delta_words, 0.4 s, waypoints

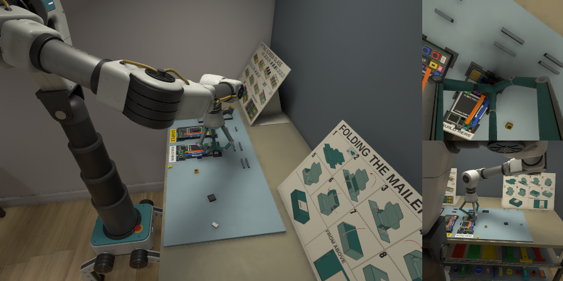R -7 629 725, 1 100 0, 11 0 -99, 0, tips 0 -3 166, 5 2 166, -4 3 166. Base. Camera 633, -2 61 79, 100 4 0

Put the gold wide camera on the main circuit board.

R left 70 up 3 near 96 ccw 1 open 27t500484502i513508501m486508501 B500500500
